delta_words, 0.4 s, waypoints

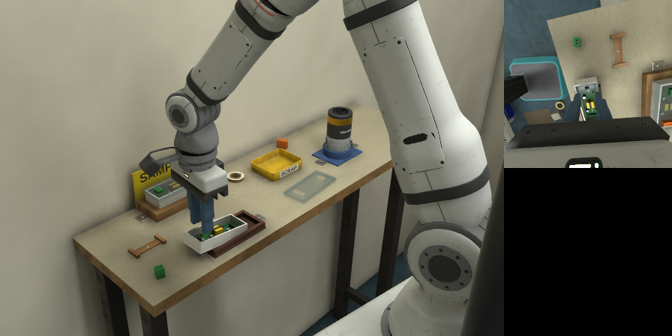R -96 586 831, 1 100 0, -62 0 78, 26. Base. Camera 654, 0 50 87, 100 1 0

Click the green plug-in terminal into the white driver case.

R left 64 down 5 near 61 cw 9 open 10 B500500500
